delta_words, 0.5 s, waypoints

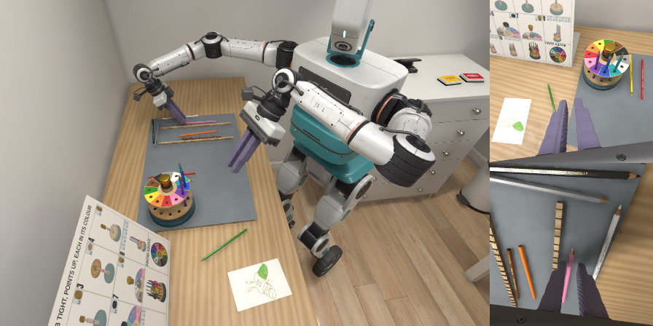R -262 765 1021, 46 89 7, -15 0 99, 19. L -19 554 534, -50 83 -27, -48 0 88, 13. Base. Camera 1640, 1 71 70, 100 -2 0

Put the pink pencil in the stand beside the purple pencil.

R down 11 near 1 tipaway 0 close 19 L right 0 tipaway 0 B500500500
